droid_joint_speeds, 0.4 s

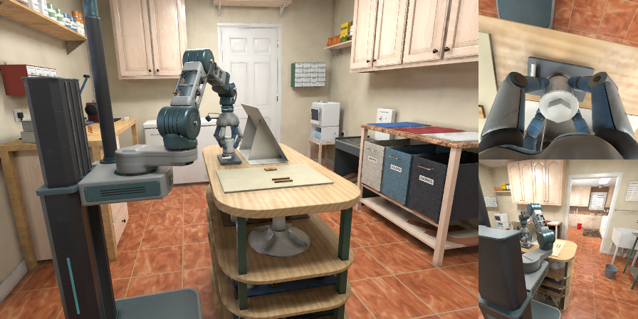R joints 19 -77 32 86 0 62 5, 446 321 84, 0 0 -100, 60 80 0, 53, tips 0 -36 156, 37 0 157, 0 36 157, -35 0 157. Torso joints 593. Base. Camera 216 -1032 356, 20 95 -25, 98 -21 -2

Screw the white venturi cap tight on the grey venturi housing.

[0.00, 0.01, -0.01, 0.02, -0.02, -0.02, 2.20, 0.76, 0.000, 0.000, 0.000, 0.000, 0.000, 0.000, 0.000, 0.000, 0.000, 0.000, 0.000, 0.000, -0.001, 0.000, 0.000, 0.000]
